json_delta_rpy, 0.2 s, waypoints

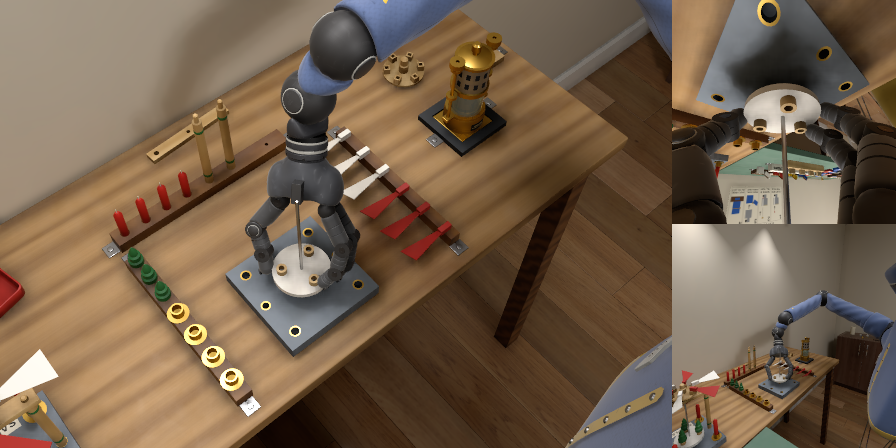R 625 71 918, -31 45 -84, -88 -46 8, 78, tips 0 -56 176, 15 50 178, -15 39 178. Base. Camera 193 506 1972, 35 -42 -84, -76 -64 0

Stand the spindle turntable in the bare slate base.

{"arm": {"position": {"x": 2.6, "y": 0.4, "z": -1.1}, "rotation": {"roll": 0.0, "pitch": -0.3, "yaw": 0.0}, "grip": 0.41, "thumb": {"thumb_x": 0.0, "thumb_y": 7.4, "thumb_z": -0.5}, "index": {"index_x": 0.0, "index_y": -6.0, "index_z": -0.5}, "middle": {"middle_x": 0.0, "middle_y": -7.2, "middle_z": -1.6}}}
